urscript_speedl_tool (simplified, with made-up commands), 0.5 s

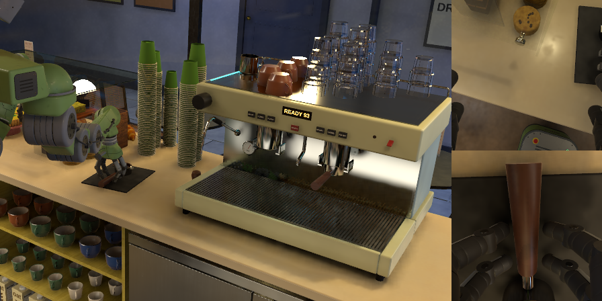R -397 878 2004, 3 100 9, -94 0 35, 31, tips 18 -23 146, 18 23 146, -18 23 146, -18 -23 146. L -654 647 1984, 13 88 45, 96 0 -27, 126, tips 18 74 147, 18 -74 147, -18 -74 147, -18 74 147. Camera 901, 2 35 94, 100 -6 0

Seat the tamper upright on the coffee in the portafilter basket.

right: speedl(in_tool([0.005, -0.012, -0.079, 0.18, 0.12, -0.26]), a=5)
right: rq_move(144)
right: set_thumb([0.000, -0.024, 0.000])
right: set_index([0.000, 0.025, 0.000])
right: set_middle([0.000, 0.023, 0.000])
right: set_ring([0.000, -0.024, 0.000])
left: speedl(in_tool([0.000, 0.000, 0.000, 0.00, 0.00, 0.00]), a=5)
left: rq_move(0)
left: set_thumb([0.000, 0.000, 0.000])
left: set_index([0.000, 0.000, 0.000])
left: set_middle([0.000, 0.000, 0.000])
left: set_ring([0.000, 0.000, 0.000])
